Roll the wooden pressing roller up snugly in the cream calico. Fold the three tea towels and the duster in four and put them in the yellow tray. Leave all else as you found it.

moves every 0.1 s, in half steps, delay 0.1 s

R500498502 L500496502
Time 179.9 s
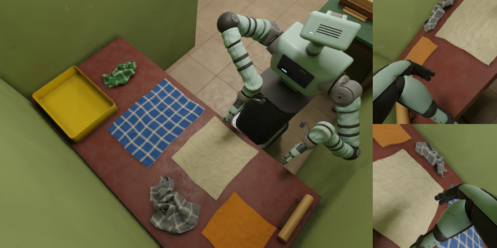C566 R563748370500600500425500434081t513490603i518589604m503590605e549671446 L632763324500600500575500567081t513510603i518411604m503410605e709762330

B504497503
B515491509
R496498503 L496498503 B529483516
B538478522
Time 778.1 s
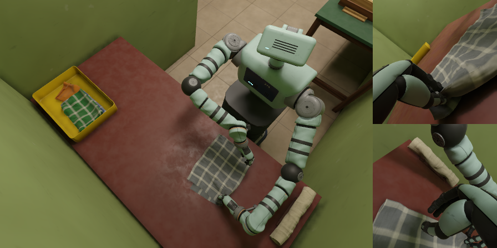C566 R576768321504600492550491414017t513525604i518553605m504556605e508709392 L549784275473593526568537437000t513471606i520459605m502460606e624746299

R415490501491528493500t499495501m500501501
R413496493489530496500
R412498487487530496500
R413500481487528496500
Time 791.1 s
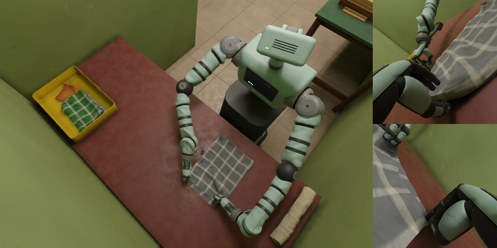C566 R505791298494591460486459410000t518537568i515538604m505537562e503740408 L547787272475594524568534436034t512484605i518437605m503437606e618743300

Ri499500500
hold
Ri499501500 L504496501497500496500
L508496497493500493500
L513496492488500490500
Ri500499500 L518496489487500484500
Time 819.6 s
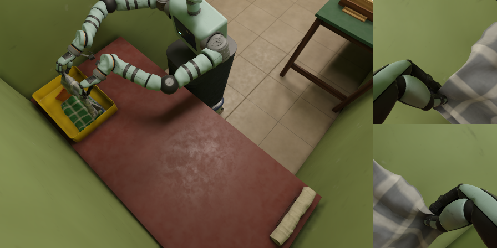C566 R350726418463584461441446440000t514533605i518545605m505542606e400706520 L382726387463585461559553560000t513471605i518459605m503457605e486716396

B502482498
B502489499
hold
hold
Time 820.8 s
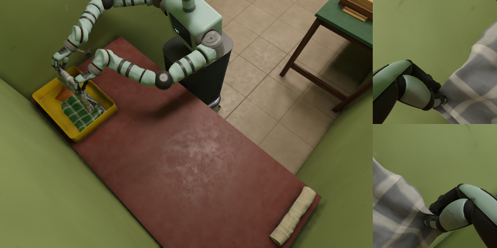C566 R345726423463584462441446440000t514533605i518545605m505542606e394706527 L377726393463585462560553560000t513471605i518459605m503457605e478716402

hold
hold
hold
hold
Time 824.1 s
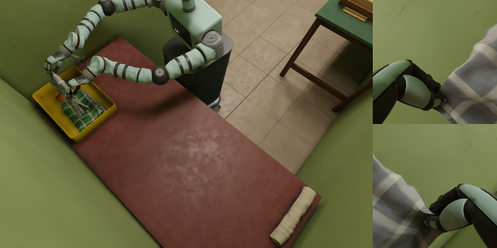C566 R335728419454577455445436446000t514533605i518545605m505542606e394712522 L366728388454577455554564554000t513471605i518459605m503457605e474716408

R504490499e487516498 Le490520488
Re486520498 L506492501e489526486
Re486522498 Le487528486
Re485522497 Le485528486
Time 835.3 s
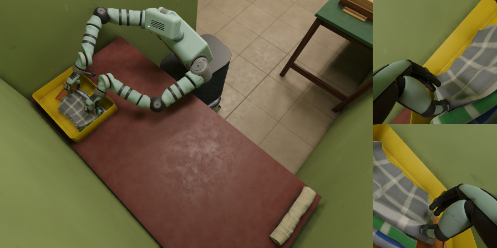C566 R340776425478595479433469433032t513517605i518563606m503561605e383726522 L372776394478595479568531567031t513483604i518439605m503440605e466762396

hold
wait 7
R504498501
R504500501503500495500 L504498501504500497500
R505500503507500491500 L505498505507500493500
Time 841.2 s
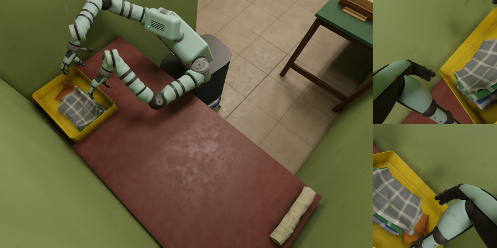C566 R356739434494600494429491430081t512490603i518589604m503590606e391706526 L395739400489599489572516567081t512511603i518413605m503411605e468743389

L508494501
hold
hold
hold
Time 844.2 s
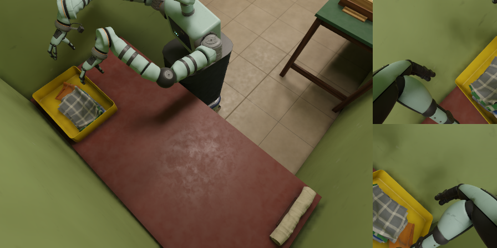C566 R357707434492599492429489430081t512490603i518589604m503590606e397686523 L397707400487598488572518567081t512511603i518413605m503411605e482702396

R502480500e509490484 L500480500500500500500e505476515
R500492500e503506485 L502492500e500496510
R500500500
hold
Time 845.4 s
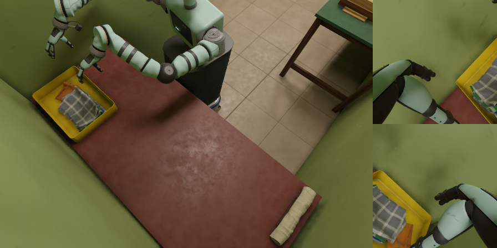C566 R356705434493599493429490430081t512490603i518589604m503590606e399684521 L396705400488599488572517567081t512511603i518413605m503411605e483697399

hold
hold
hold
hold
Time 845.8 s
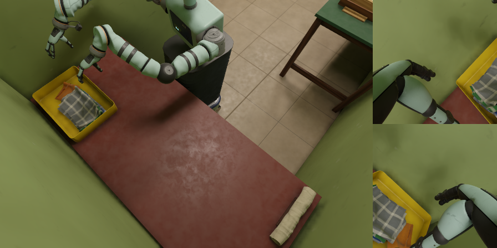C566 R356704434492599493429490430081t512490603i518589604m503590606e399684521 L396705400488599488572517567081t512511603i518413605m503411605e483697399

hold
hold
hold
hold
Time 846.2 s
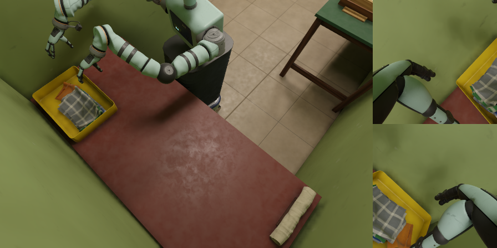C566 R356705434492599493429490430081t512490603i518589604m503590606e399684521 L396705400488599488572517567081t512511603i518413605m503411605e483697399

done
